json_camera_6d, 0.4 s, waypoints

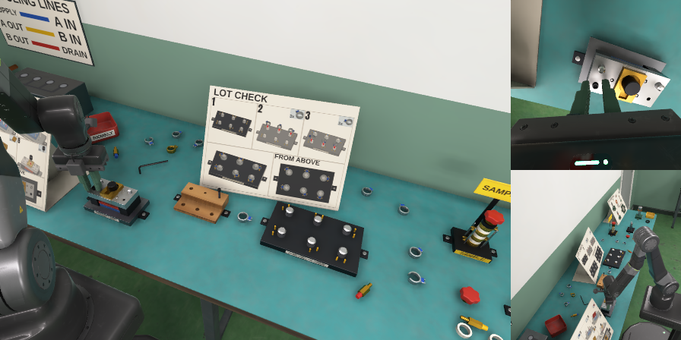R -433 41 858, -5 73 68, 100 1 7, 18. Base. Camera 716, 5 -73 -68
{"arm": {"position": [-0.433, 0.041, 0.858], "rotation": [-0.045, -0.679, 0.733, 0.998, 0.008, 0.068], "gripper": 0.018}, "base": [0.000, 0.000, 0.000]}

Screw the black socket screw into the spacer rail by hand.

{"arm": {"position": [-0.433, 0.041, 0.857], "rotation": [-0.788, -0.446, 0.424, 0.614, -0.512, 0.601], "gripper": 0.018}, "base": [0.000, 0.000, 0.000]}
